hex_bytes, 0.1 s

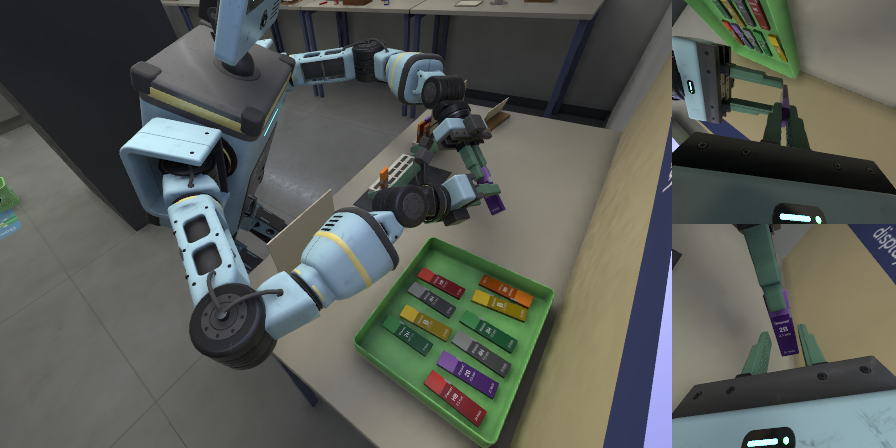R 236 430 454, 85 34 40, 48 -82 -32, 38. L 242 414 502, 21 46 -86, 85 34 39, 8. Base. Camera 582, -10 72 69, 99 13 0

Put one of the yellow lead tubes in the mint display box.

7B27ED7E0897804790AE08427F077880A853885F2B800800800
